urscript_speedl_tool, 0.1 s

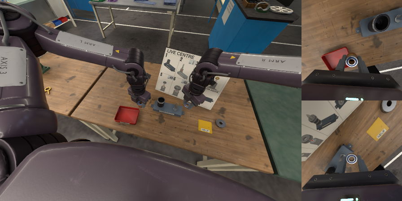R 208 496 308, 0 100 0, 47 -1 -89, 33. L -58 502 316, 0 100 0, 82 0 -58, 34. Base. Camera 1476, 0 83 56, 100 0 0

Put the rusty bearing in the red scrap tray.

speedl(in_tool([-0.077, -0.127, -0.030, 0.02, 0.02, -0.34]), a=5) # right
rq_move(255) # right
speedl(in_tool([-0.147, -0.179, 0.058, 0.00, 0.00, 0.00]), a=5) # left
rq_move(255) # left
set_base([0.000, 0.000, 0.00])
